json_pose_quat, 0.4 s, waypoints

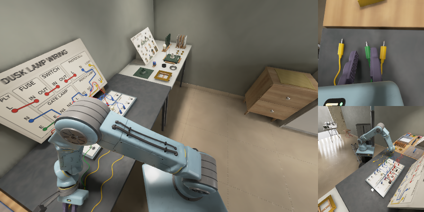R 85 541 38, -69 27 -67, 37 93 -1, 27. Base. Camera 15 165 677, 63 -17 -76, -26 -97 0
{"arm": {"position": [0.085, 0.541, 0.038], "rotation": [0.401, -0.175, -0.896, -0.074], "gripper": 0.027}, "base": [0.000, 0.000, 0.000]}

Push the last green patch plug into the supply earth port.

{"arm": {"position": [0.084, 0.541, 0.016], "rotation": [0.401, -0.179, -0.895, -0.077]}}
